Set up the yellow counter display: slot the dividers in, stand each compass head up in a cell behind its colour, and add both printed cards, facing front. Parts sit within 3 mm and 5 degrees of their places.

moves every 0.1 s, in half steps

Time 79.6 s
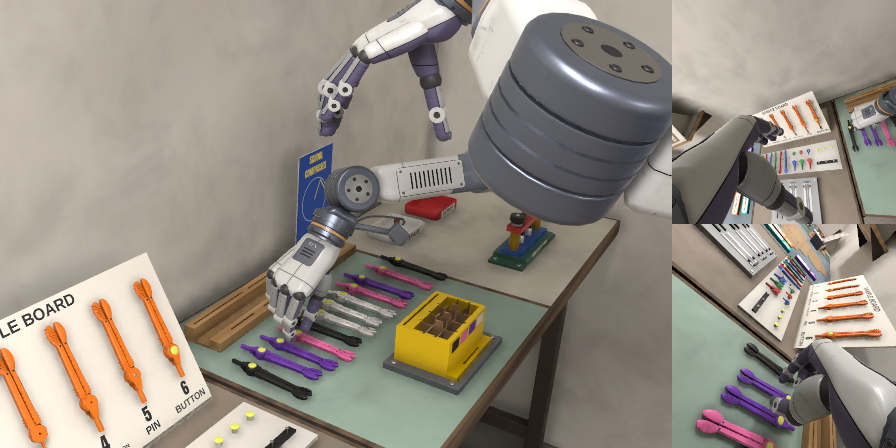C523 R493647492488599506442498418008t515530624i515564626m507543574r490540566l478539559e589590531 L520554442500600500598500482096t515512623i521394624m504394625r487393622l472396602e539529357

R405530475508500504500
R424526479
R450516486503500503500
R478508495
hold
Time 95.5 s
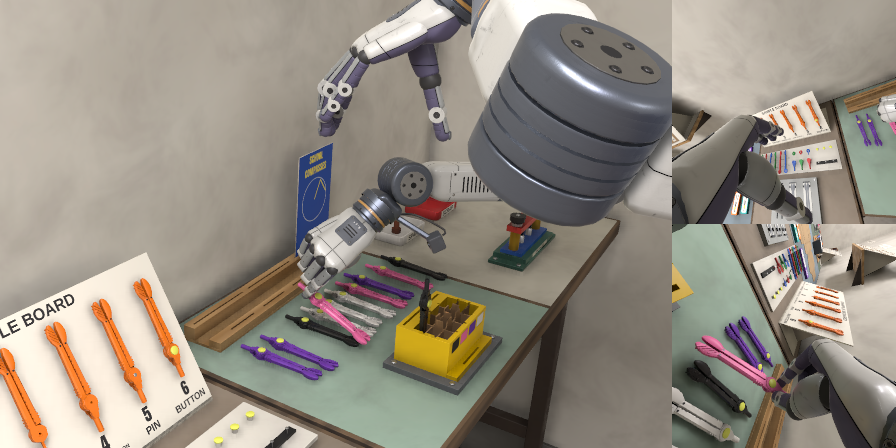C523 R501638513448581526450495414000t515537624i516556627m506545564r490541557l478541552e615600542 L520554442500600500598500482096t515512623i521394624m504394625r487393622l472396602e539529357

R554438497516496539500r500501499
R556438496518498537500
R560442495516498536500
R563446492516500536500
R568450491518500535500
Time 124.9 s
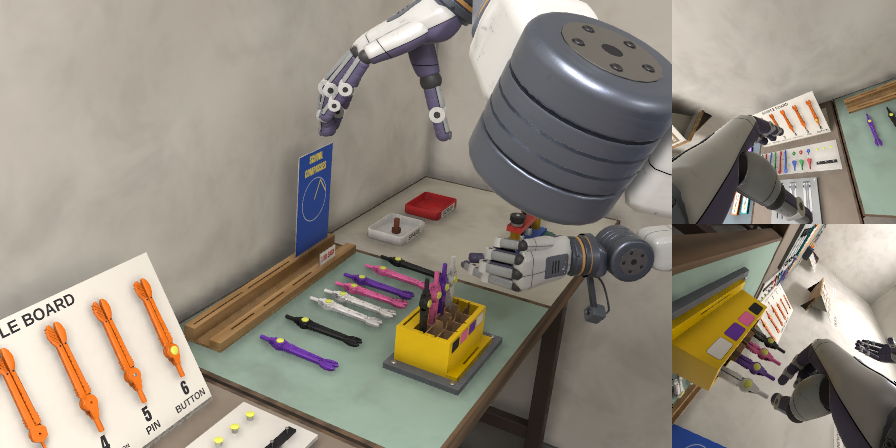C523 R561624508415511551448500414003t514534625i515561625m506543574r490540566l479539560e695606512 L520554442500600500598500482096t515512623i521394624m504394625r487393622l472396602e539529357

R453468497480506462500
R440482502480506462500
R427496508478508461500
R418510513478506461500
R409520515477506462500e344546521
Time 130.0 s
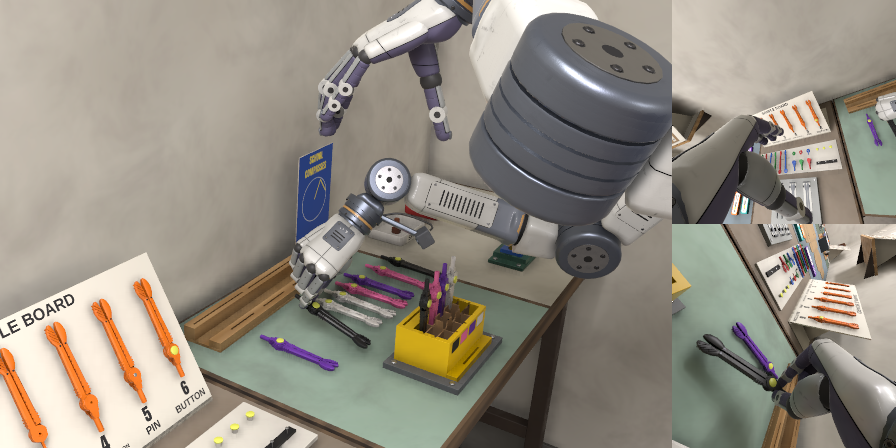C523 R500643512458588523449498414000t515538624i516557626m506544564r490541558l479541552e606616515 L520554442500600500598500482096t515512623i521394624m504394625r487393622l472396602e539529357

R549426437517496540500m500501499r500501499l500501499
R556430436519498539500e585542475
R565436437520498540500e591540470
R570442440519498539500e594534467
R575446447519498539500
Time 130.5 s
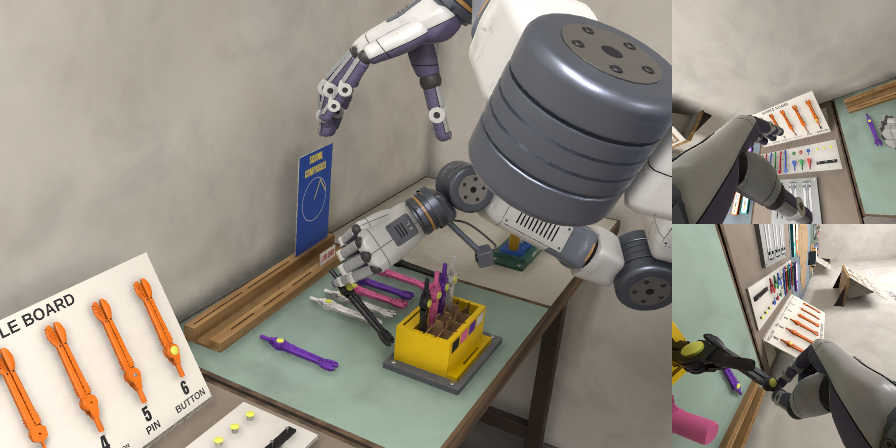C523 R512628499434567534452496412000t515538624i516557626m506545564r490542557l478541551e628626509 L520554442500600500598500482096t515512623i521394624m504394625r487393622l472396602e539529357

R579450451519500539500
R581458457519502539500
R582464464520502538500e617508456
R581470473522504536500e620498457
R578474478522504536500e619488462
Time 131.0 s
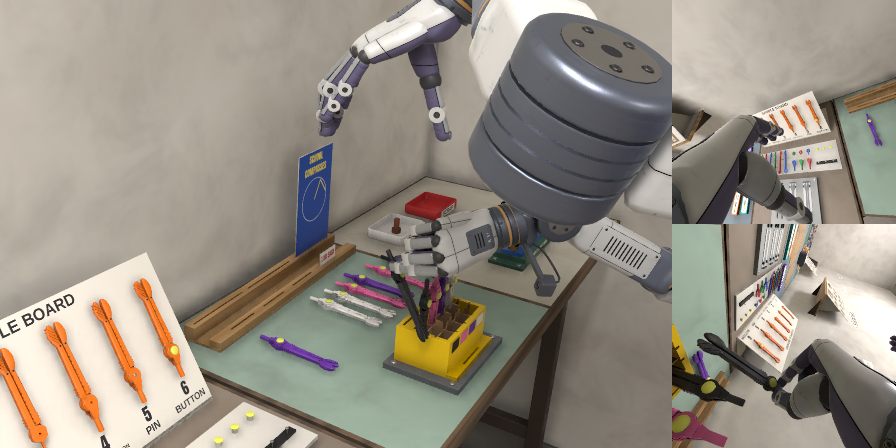C523 R533615488417533545452496413000t515538624i516557626m506545564r490542557l478541551e655629500 L520554442500600500598500482096t515512623i521394624m504394625r487393622l472396602e539529357

R573480485522504536500e615478473
R566486493522504536500e607470480
R557492503522504536500e593466491
R546496509522502536500e577466499
R531502513522502536500
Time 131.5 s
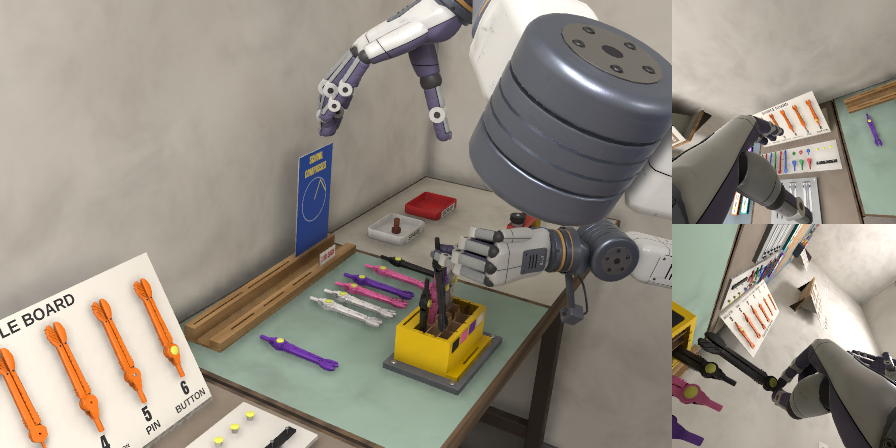C523 R547611488413498550450497413000t515538624i516557626m506545564r490542557l478541551e680622496 L520554442500600500598500482096t515512623i521394624m504394625r487393622l472396602e539529357

R521504514519502533500
R512502508513500523500
R505500503
R501500502501500502500
hold
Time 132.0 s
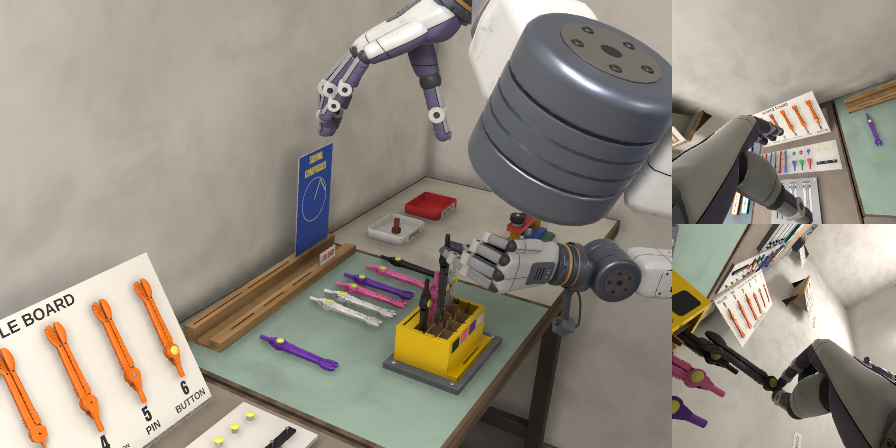C523 R550611489415483549450498413000t515538624i516557626m506545564r490542557l478541551e684619497 L520554442500600500598500482096t515512623i521394624m504394625r487393622l472396602e539529357

hold
Rr499501500l501499501
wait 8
R495504507499500498500
R490508513496500498500
R492522512
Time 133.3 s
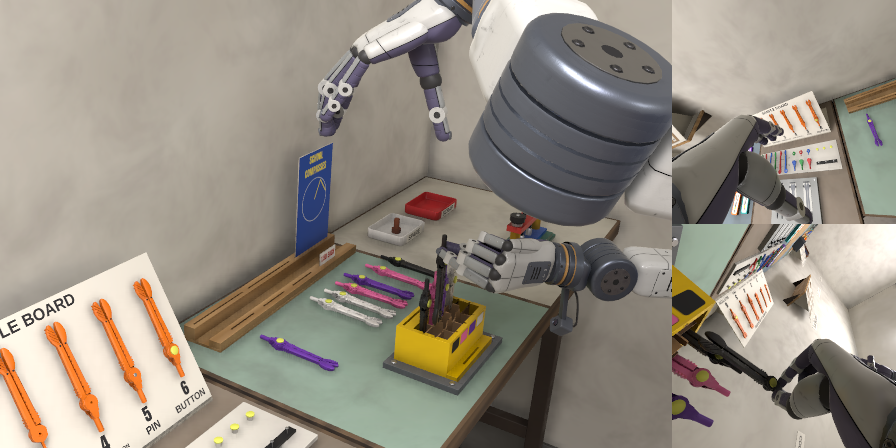C523 R548612491414485550450497413000t515538624i516557626m506545564r490542557l479541552e683620498 L520554442500600500598500482096t515512623i521394624m504394625r487393622l472396602e539529357

R497536505
R500554500
R502562499
R502564499
R500556500
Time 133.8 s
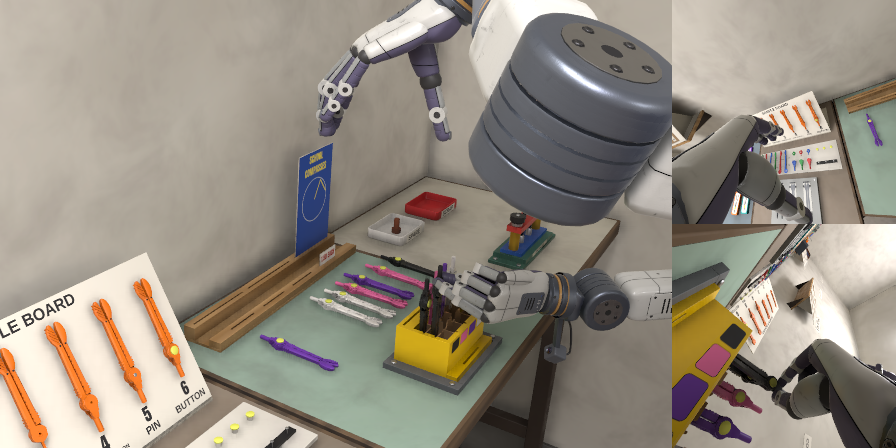C523 R548626491414485550450497413000t515538624i516557626m506545564r490542557l479541552e683620498 L520554442500600500598500482096t515512623i521394624m504394625r487393622l472396602e539529357

R498542501
R500528500
R500516500
R500508500
R500504500
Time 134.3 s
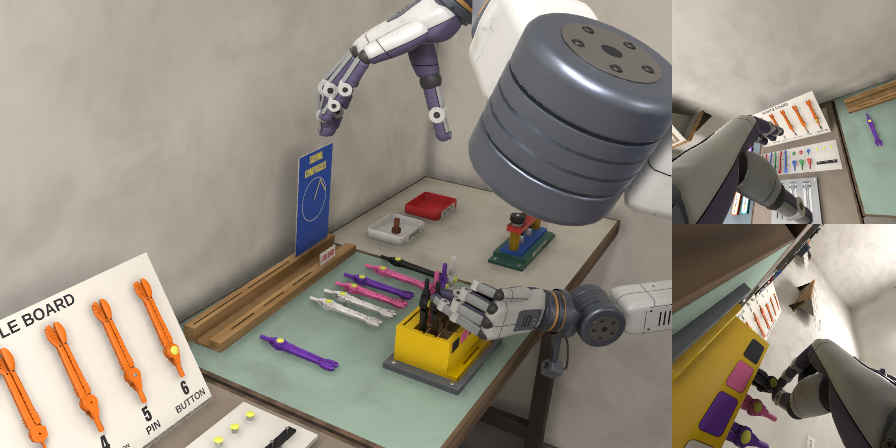C523 R548631491415485550450497413000t515538624i516557626m506545564r490542557l479541552e682621497 L520554442500600500598500482096t515512623i521394624m504394625r487393622l472396602e539529357

R500502500
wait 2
Rt501505499i501495499
Rt500499500i500499500
Rt500498500i500502500
Rt500496500i499504500
Rt500496500
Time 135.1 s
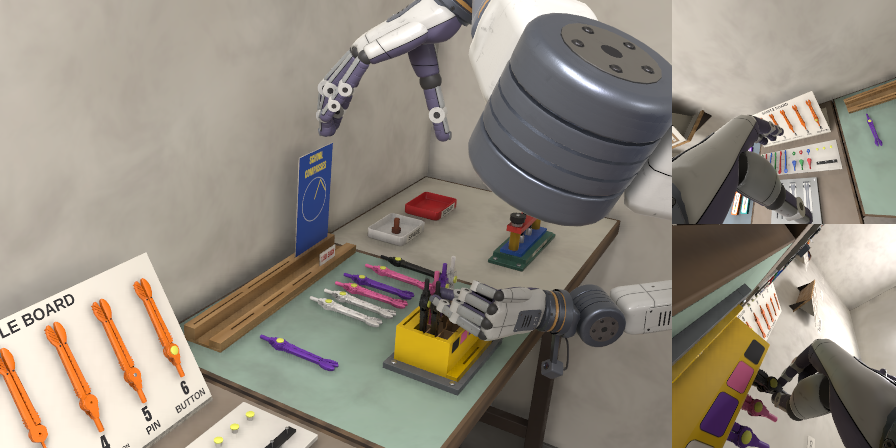C523 R548631491414485550450497413002t514535625i516559627m507545564r490542557l479541552e682621497 L520554442500600500598500482096t515512623i521394624m504394625r487393622l472396602e539529357

hold
Rt500499500i500501499m500501503r500500503l500500503
Ri500500499m500499507r500500504l500499503
Rt501501500i500499499m500499504r500499503
Rm500497505r500500502l500500502
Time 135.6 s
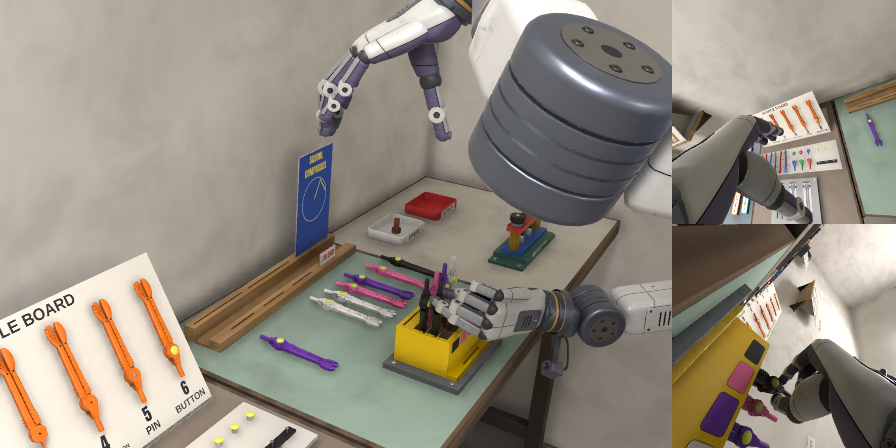C523 R548631491414485550450497413005t514533625i515561626m507544569r490542561l478540555e682621497 L520554442500600500598500482096t515512623i521394624m504394625r487393622l472396602e539529357

R509498495m500499504r500500502l500500502
R524496485m500500505r500500502
R537488485498500494500m500500502r500500502l500500502
R539476494492500484500m500501501r500500502
R530464512486500473500l501500502
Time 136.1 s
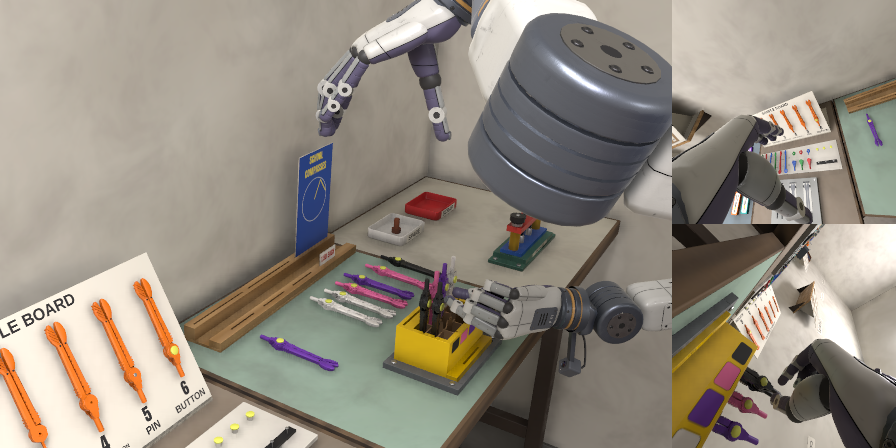C523 R554629489414490550450497413003t515533625i515561626m507543574r490542564l478540558e688617496 L520554442500600500598500482096t515512623i521394624m504394625r487393622l472396602e539529357

R518456529481500467500r500499501
R504458543478500464500r500499501
R491460556477500462500l500499501
R478470565480500462500r500499501
R467480571480500462500e438496595
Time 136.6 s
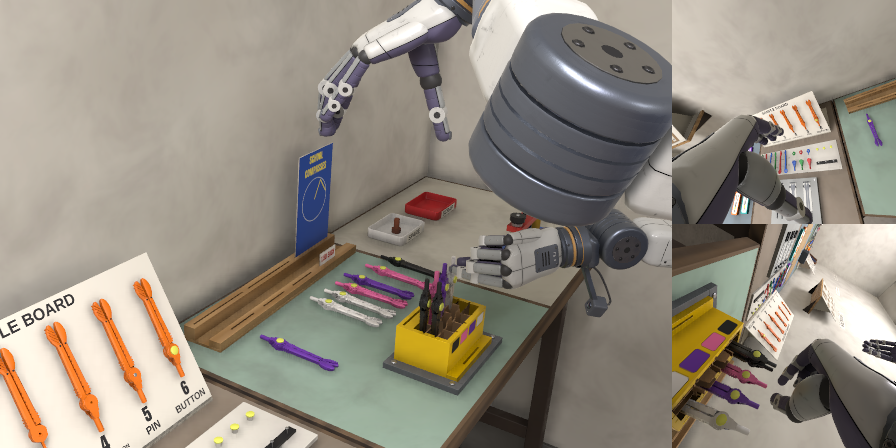C523 R555621498415521549450497414004t515533625i515561626m507544574r490541565l478539560e687613510 L520554442500600500598500482096t515512623i521394624m504394625r487393622l472396602e539529357

R455494578480500462500
R449506583478500461500
R441520586480502462500
R439530586480502462500e409458597
R436540586480500462500e407454586
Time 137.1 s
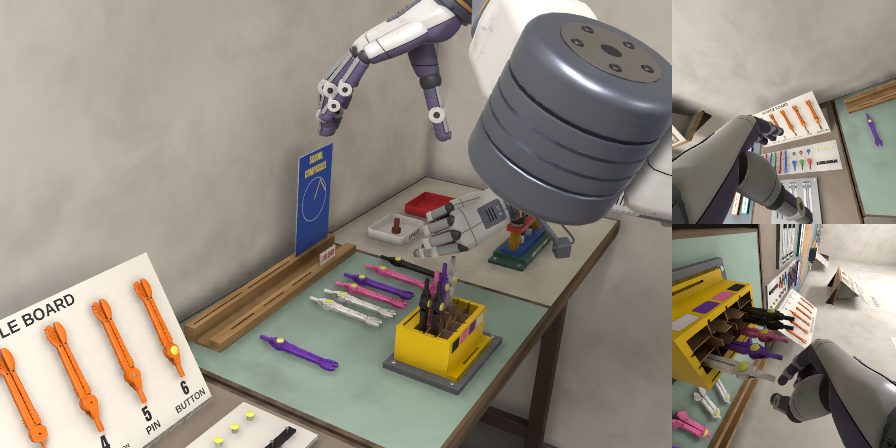C523 R543625520429558541449498414004t515533625i515561626m507544574r490540566l478539560e667607536 L520554442500600500598500482096t515512623i521394624m504394625r487393622l472396602e539529357

R434546587478500464500e405456570
R436554586478500464500e403468548
R436558583480502462500e398484527
R438560576480500462500e391496509
R439558571480500462500
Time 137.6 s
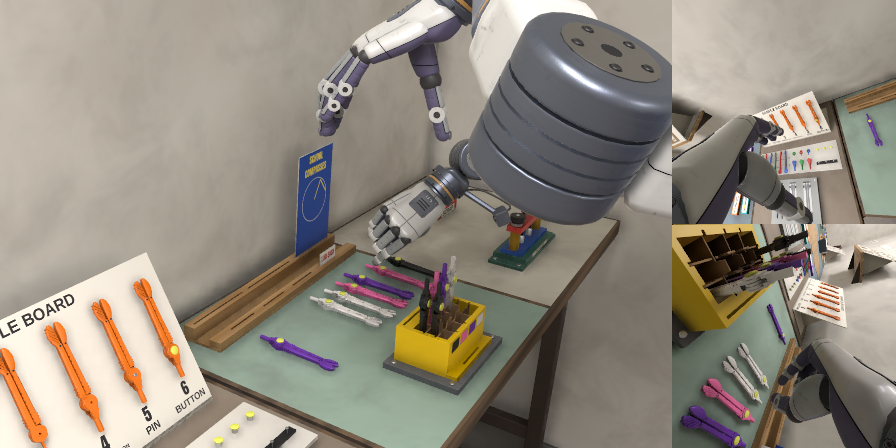C523 R528639540452583529448499415004t515533625i515561626m507544574r490540566l478539560e643600548 L520554442500600500598500482096t515512623i521394624m504394625r487393622l472396602e539529357

R444556564478500464500
R449552557480502462500
R457544548481502464500
R465536539482500465500
R477524526487500475500
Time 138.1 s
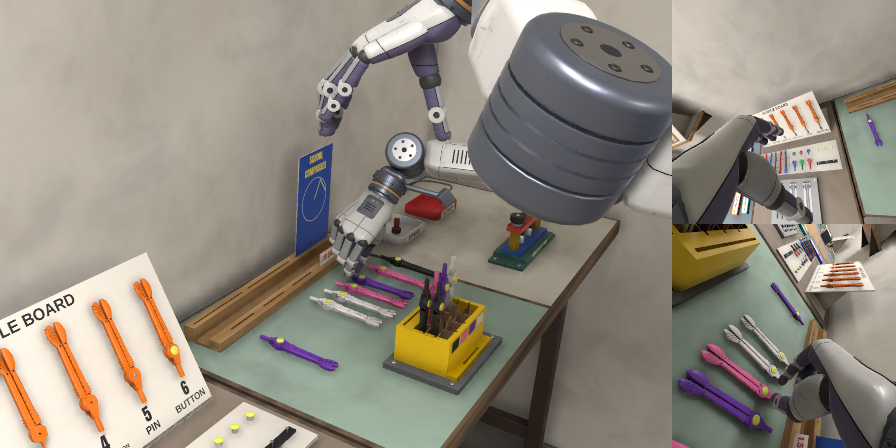C523 R518651553480597512448500415004t515533625i515561626m507544574r490540566l478539560e613598543 L520554442500600500598500482096t515512623i521394624m504394625r487393622l472396602e539529357

hold
hold
R501500502
hold
hold
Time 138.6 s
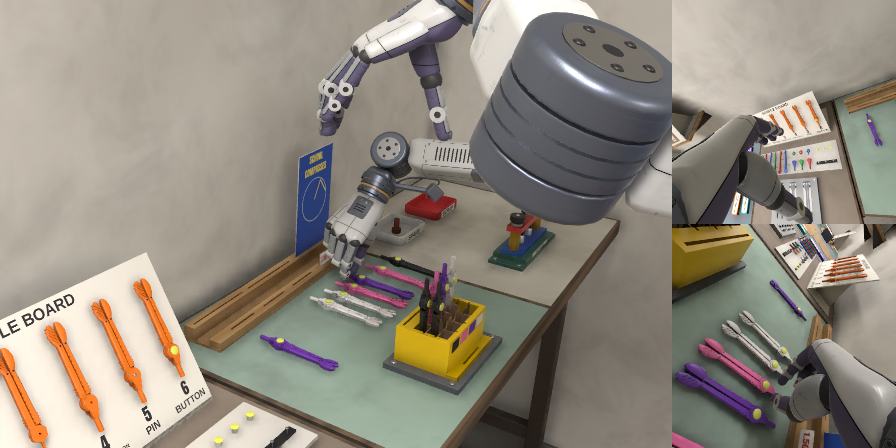C523 R517652554485598509448500415004t515533625i515561626m507544574r490540566l478539560e607596542 L520554442500600500598500482096t515512623i521394624m504394625r487393622l472396602e539529357

R496512498500498500500t500497500i500503500
R494524499
R496528498
R497526500500498500500
R500518500
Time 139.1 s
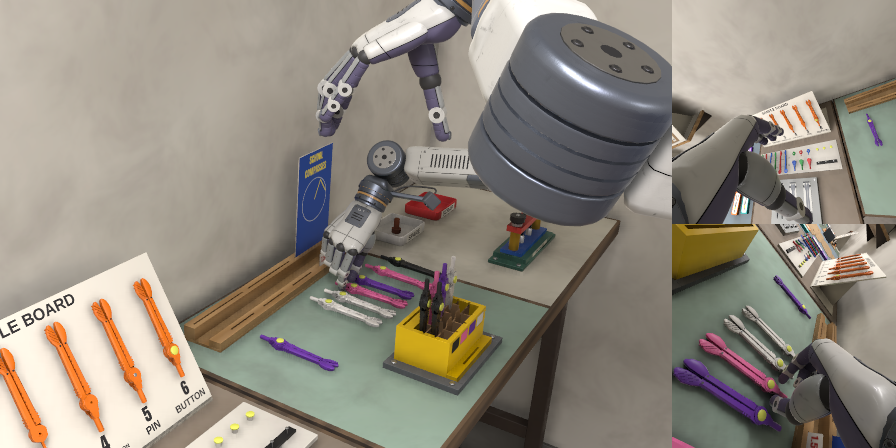C523 R516657554485598509449500414008t515530625i516563625m507544574r490540566l478539560e605596540 L520554442500600500598500482096t515512623i521394624m504394625r487393622l472396602e539529357

R500512500
hold
Rt500499500
hold
Ri499501500
hold
Rt500506500i500495500
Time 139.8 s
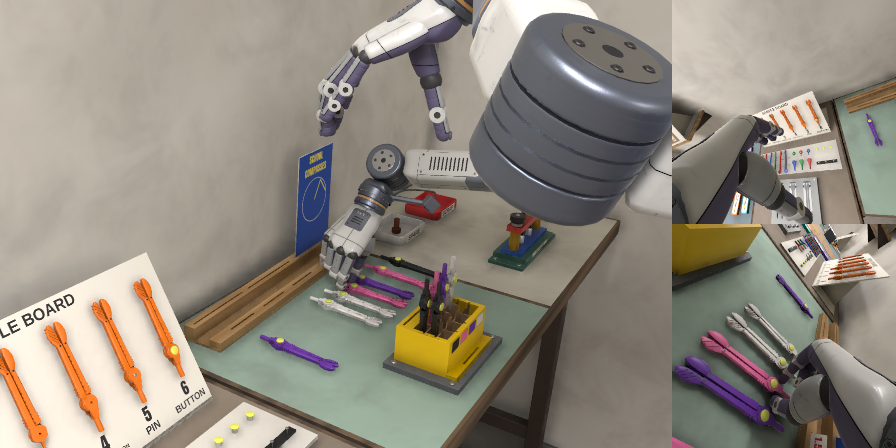C523 R516658554485598509449500414008t515530625i515563625m507544574r490540566l478539560e604596539 L520554442500600500598500482096t515512623i521394624m504394625r487393622l472396602e539529357

hold
Rt500506500
Rt500506500i501493500
Rt500505500
Rt500505499i501492499
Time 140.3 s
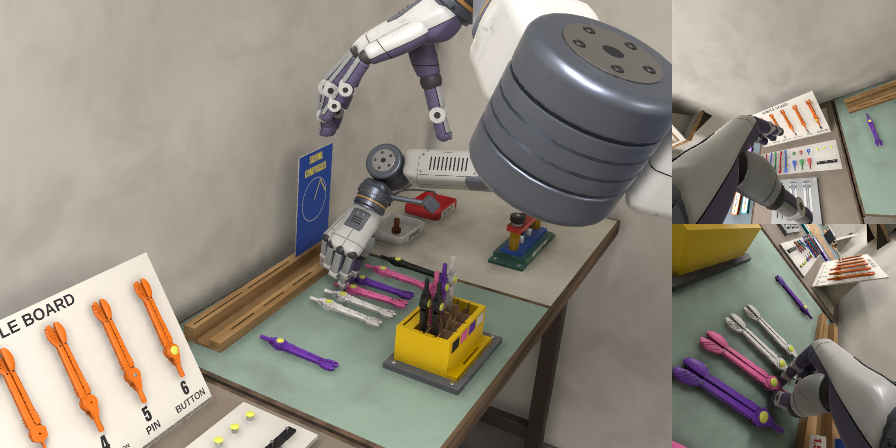C523 R515658553484598509449500414000t515537625i515559627m507544574r490540566l478539560e604596539 L520554442500600500598500482096t515512623i521394624m504394625r487393622l472396602e539529357

Ri501493498l501500499
R500506503t501508497i502489496m500500498r500500498l501501498
Ri502489496m500500497r500500497l501500497
Rt501510497i502488496m500500497r500500497l501500497
R503504503m500500497r500500497l501500497
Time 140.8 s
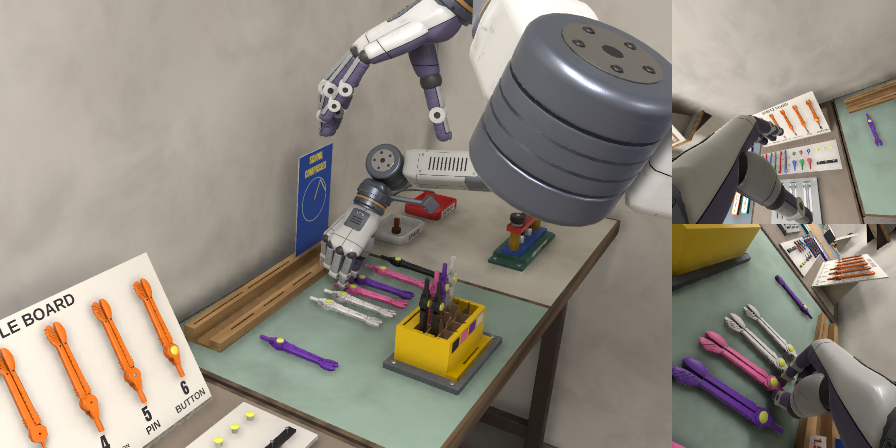C523 R515658553484598509449500414000t515538625i516558626m507544571r490540563l479539557e604596539 L520554442500600500598500482096t515512623i521394624m504394625r487393622l472396602e539529357

R503500503m500500497r500500497
R510490500504500505500t501509497m500500497l500500498
R520472489510502515500m500500497r500501497l500500498
R536454478516502526500
R552438468519502533500i502490497m500500497r500501498l500501498
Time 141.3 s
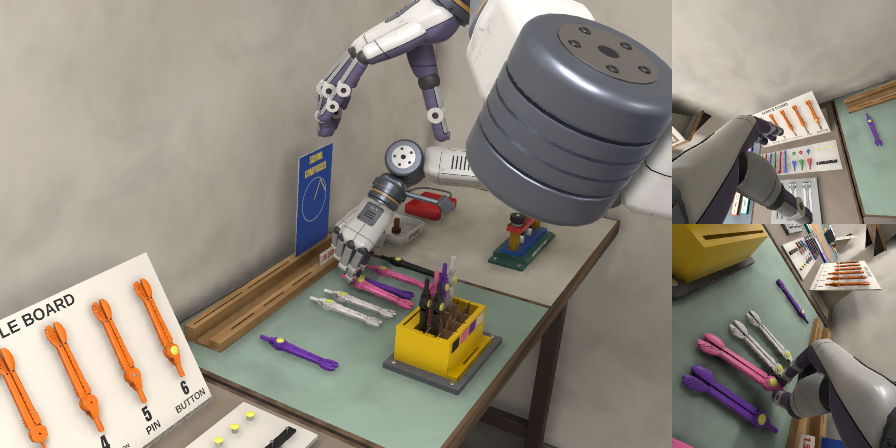C523 R519652551474595517448501414000t515538625i516557626m507544567r490541559l479539554e616599543 L519554442500600500598500482096t515512623i521394624m504394625r487393622l472396602e539529357

R565430463520500538500
R570424456520500538500m500500497r500501498
R573422453520500538500
R576422451522500536500m500501499r500501499l500501499
R579422446522500536500e624466507
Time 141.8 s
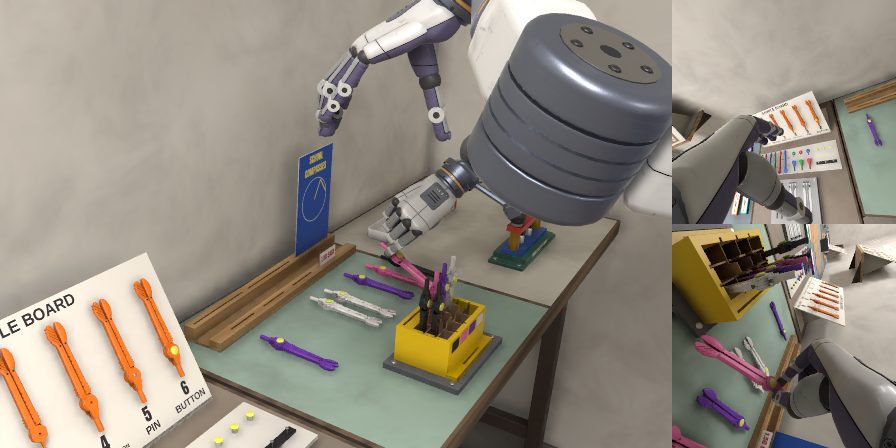C523 R536633541447578534447501415000t515538625i516557626m507545563r490542557l478541552e650596551 L520554442500600500598500482096t515512623i521394624m504394625r487393622l472396602e539529357

R579422441520500538500e618484486
R576426438520500538500e613506462
R572430436522500536500e606526440
R565438434523500538500
R557446430523500538500
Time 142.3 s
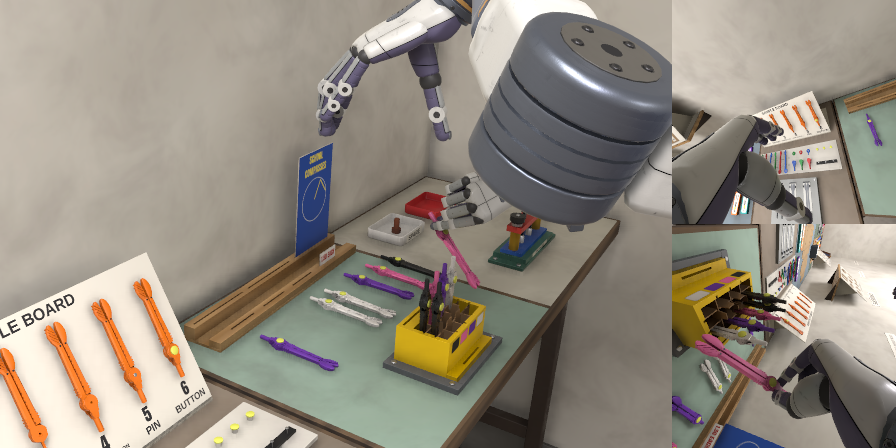C523 R553615526426550545448500415000t515538625i516557626m507545563r490542557l478541552e677597540 L520554442500600500598500482096t515512623i521394624m504394625r487393622l472396602e539529357

R544458428520498538500
R532470425520498538500
R516484425520498538500
R502496423520498538500
R492506427520498538500
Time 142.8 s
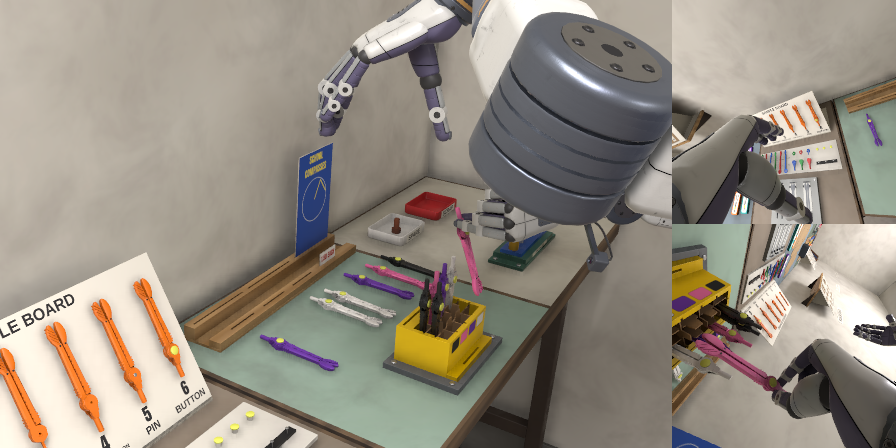C523 R557608508415516550449499414000t515538624i516557626m507545563r490542557l478541552e690608517 L520554442500600500598500482096t515512623i521394624m504394625r487393622l472396602e539529357

R486514432522498539500
R484520443520498538500
R483522454519498536500
R488520469514498527500
R492512484
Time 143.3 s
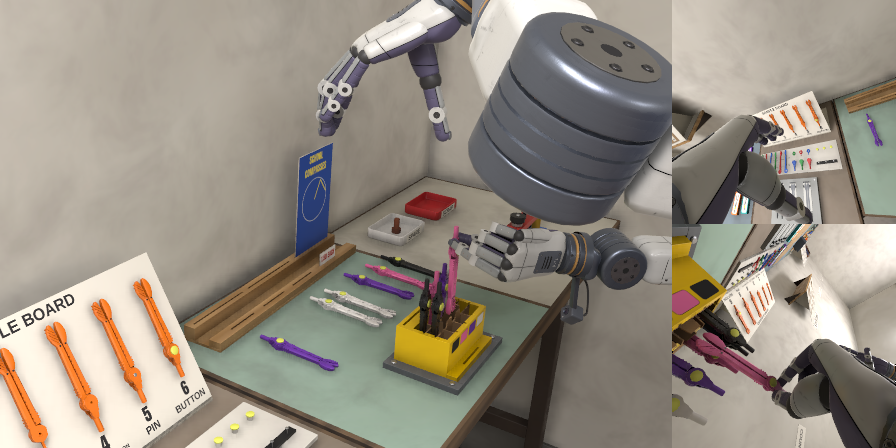C523 R554611496415484550450498413000t515538624i516557626m507545563r490542557l478541552e689615503 L520554442500600500598500482096t515512623i521394624m504394625r487393622l472396602e539529357

hold
hold
R501500502500500500500
hold
Rt502509497
Rl501499501
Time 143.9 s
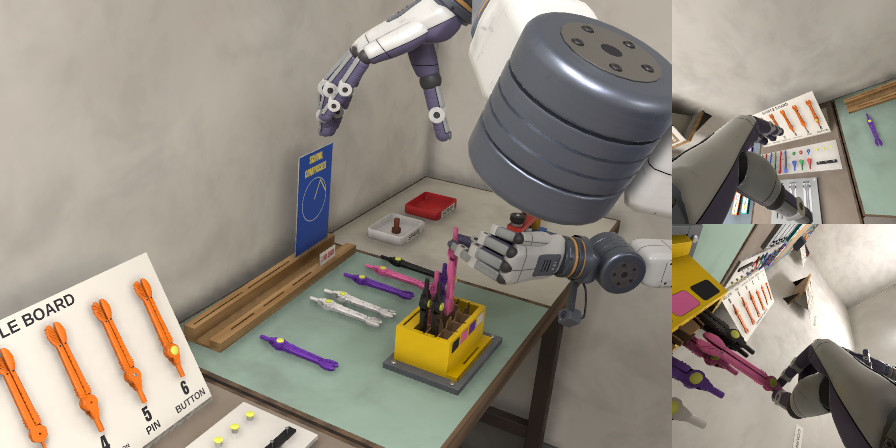C523 R553611496415483550450498413000t515538624i516557626m507545563r490542557l478541552e688615503 L520554442500600500598500482096t515512623i521394624m504394625r487393622l472396602e539529357

hold
hold
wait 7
R497500505
R494502508499500498500
R493504511
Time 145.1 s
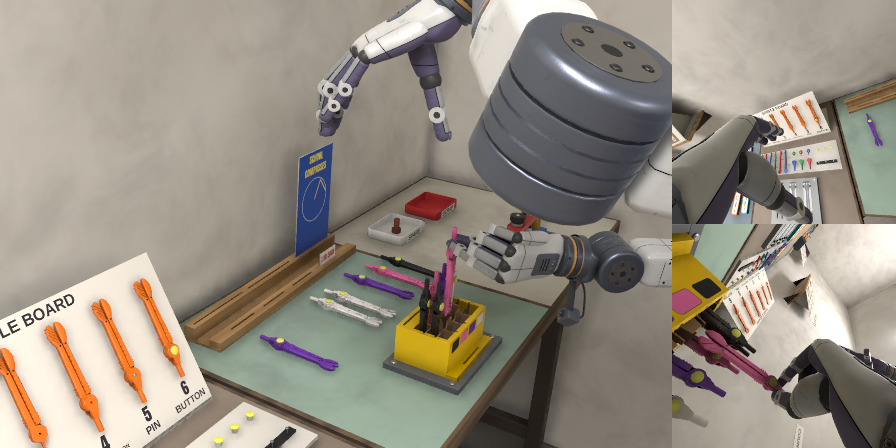C523 R553611497415484550450498413000t516538624i516557626m507545563r490542557l479540552e688615503 L520554442500600500598500482096t515512623i521394624m504394625r487393622l472396602e539529357

R495506509499500498500
R497518505
R498534501
R500552500
R500562500
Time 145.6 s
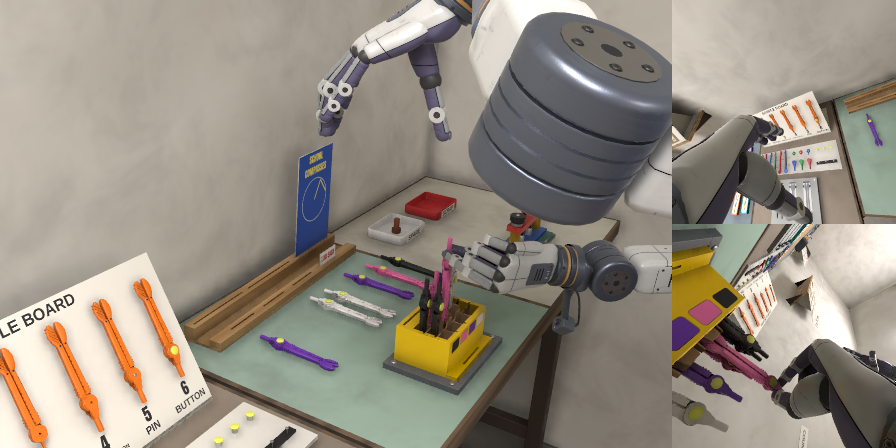C523 R552617498415485550450498413000t516538624i516557626m507545563r490542557l479540552e687616504 L520554442500600500598500482096t515512623i521394624m504394625r487393622l472396602e539529357

R500564500
R500556500
R500542500
R500528500e495502509
R500516500500500497500e496500511
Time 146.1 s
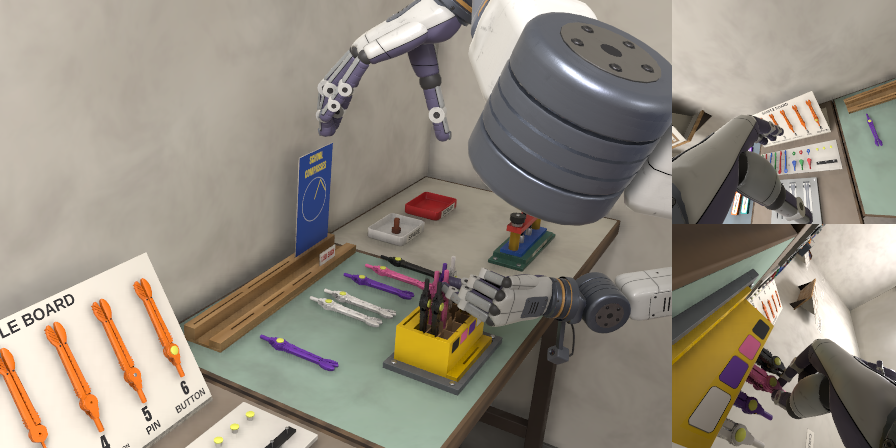C523 R552630498415485550450497413000t516538624i516557626m507545563r490542557l479540552e685617504 L520554442500600500598500482096t515512623i521394624m504394625r487393622l472396602e539529357

R500510500e498500507
hold
hold
hold
Rt501505499i501495499
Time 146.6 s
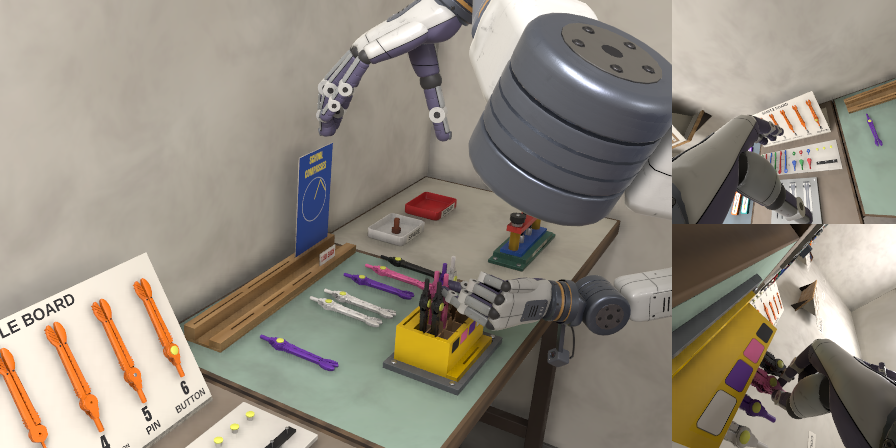C523 R552631498414485550450498413000t516538624i516558626m507545563r490542557l479540552e685617505 L520554442500600500598500482096t515512623i521394624m504394625r487393622l472396602e539529357

Rt501500500i500499500
Rt500498500i500502500
Rt500496500i499504500
Rt500496499
Rt500497500
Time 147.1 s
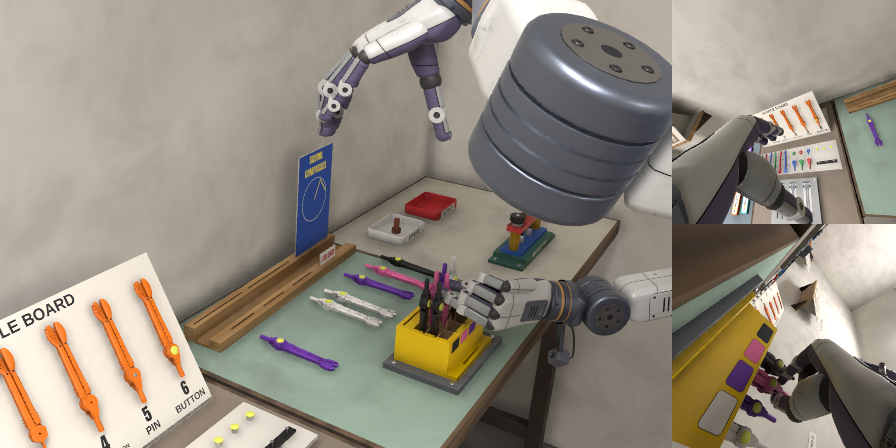C523 R552631498414486550450498413005t515534624i516562627m507545564r490542557l479540552e685617505 L520554442500600500598500482096t515512623i521394624m504394625r487393622l472396602e539529357

Rt500499500i500501499m500500502r500499502l500500502
Ri500499499m500497505r500498506l499500504
R509498495m500499504l500499505
R525496487m499499507
R533488481496500495500r500500503l501499503
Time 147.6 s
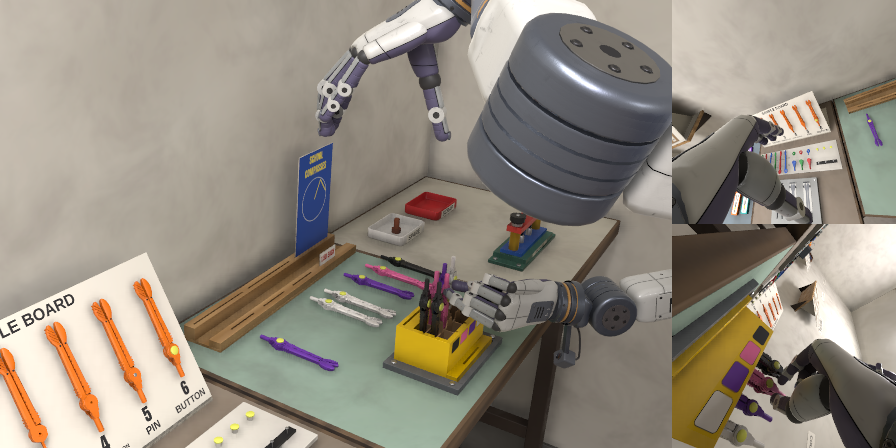C523 R555631496414486550450498413004t515533624i516561626m506543570r490540563l478539558e687616504 L520554442500600500598500482096t515512623i521394624m504394625r487393622l472396602e539529357

R528474480490498488500m500500505
R513464484484498477500m500500502r500500502
R498458488482496471500m500500502r500500502
R484458493479494468500
R472462497479492468500
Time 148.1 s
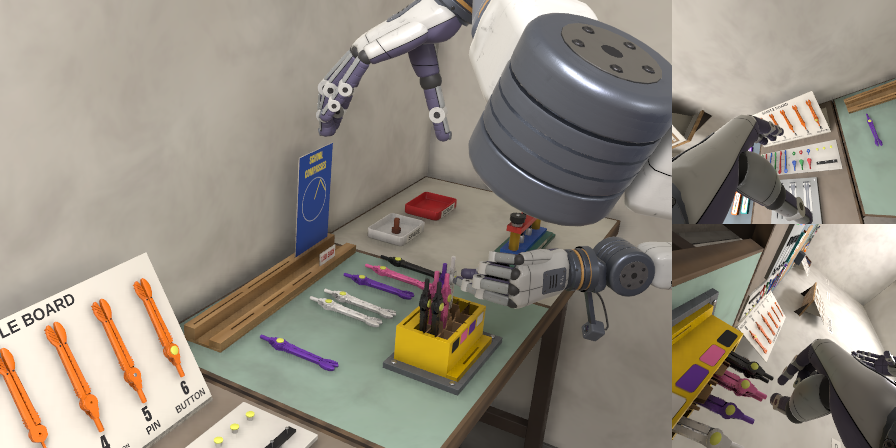C523 R556623493412511547452496412004t515533624i516561626m506543574r490540566l479539559e691614503 L520554442500600500598500482096t515512623i521394624m504394625r487393622l472396602e539529357

R460470502478492466500
R447478505478492466500
R435490509478492466500
R425500512479492468500
R418510513481494467500e373524544
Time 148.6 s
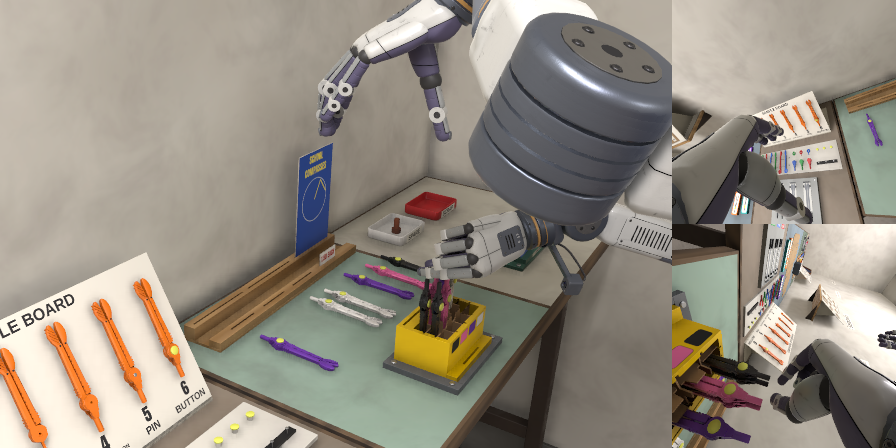C523 R541621494417543536457492410004t515533624i516561626m506543575r490540566l479539559e670621514 L520554442500600500598500482096t515512623i521394624m504394625r487393622l472396602e539529357

R412518515482496465500e367518533
R406526515482496463500e364510526
R403536514482498463500e364502520
R400542517484500464500e367496511
R400546517485502463500e371488500
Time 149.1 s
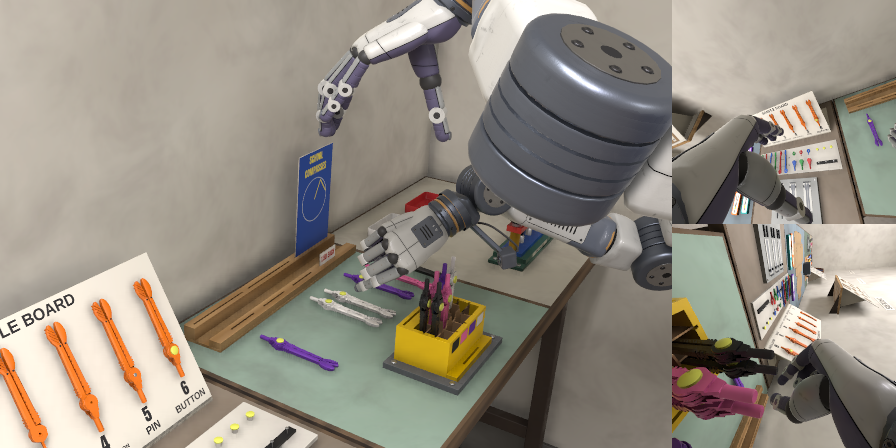C523 R518630498434570527455492411004t515533624i516561626m506543575r490540566l479539559e637623520 L520554442500600500598500482096t515512623i521394624m504394625r487393622l472396602e539529357

R402548516485504463500e374480491
R405550516485506463500e376474485
R407554516487506462500
R412554515488506463500
R420552516487508465500
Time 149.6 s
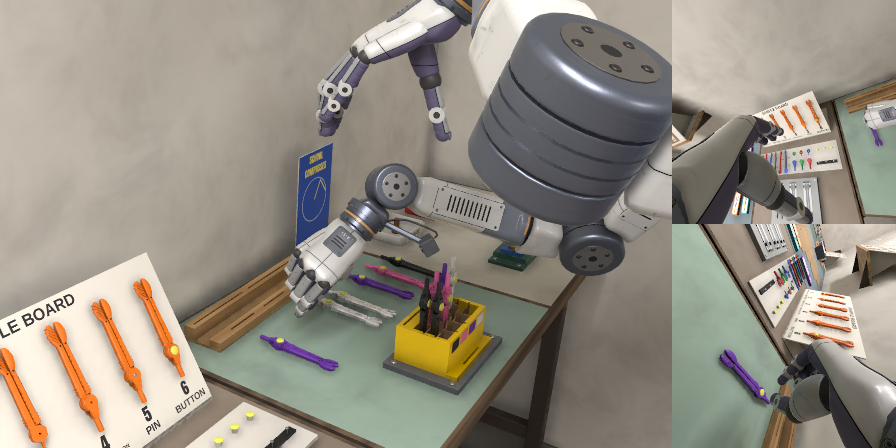C523 R497643502461590520450497414004t515533624i516561626m506543575r490540566l479539559e607616517 L520554442500600500598500482096t515512623i521394624m504394625r487393622l472396602e539529357

R427550515484508464500
R439544514485506466500
R452538511486504470500
R469526507489502478500
R485514504
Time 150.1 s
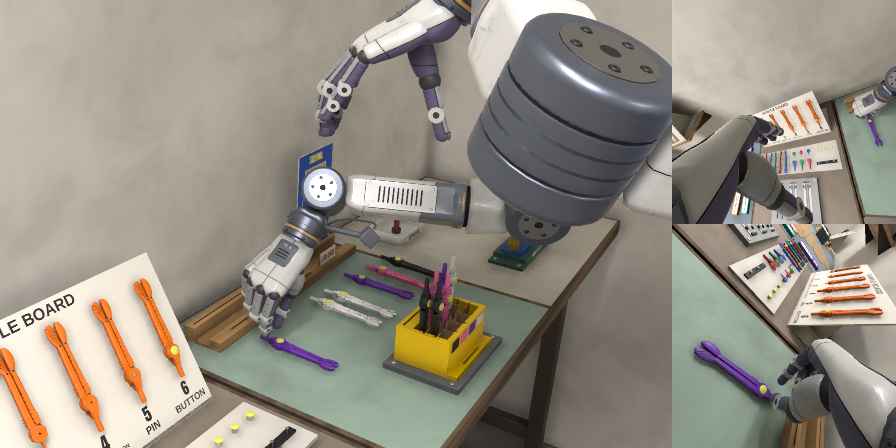C523 R485652504484598510446500416004t515533624i516561626m506543575r490540566l479539559e584601511 L519554442500600500598500482096t515512623i521394624m504394625r487393622l472396602e539529357

hold
hold
hold
hold
hold
R503512503t499497500i499503500
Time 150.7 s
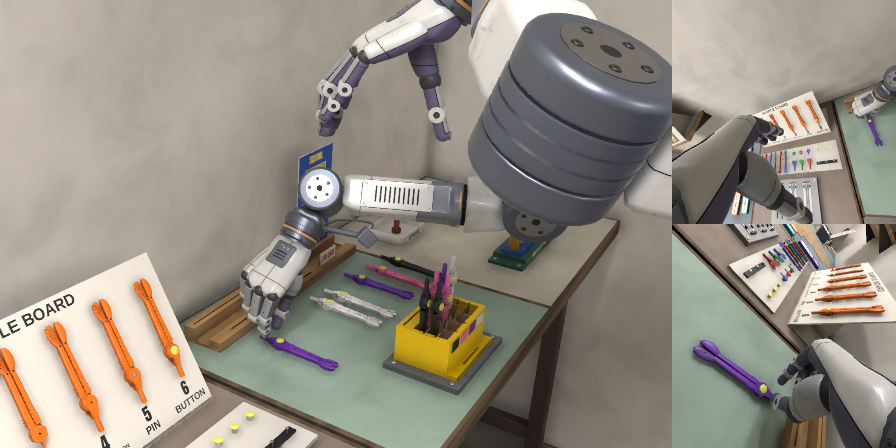C523 R485653505485598509446500416004t515533624i516561626m506543575r490540566l479539559e582600511 L520554442500600500598500482096t515512623i521394624m504394625r487393622l472396602e539529357

R504522507
R504528507t500497500
R501524504
R500518500
R500512500
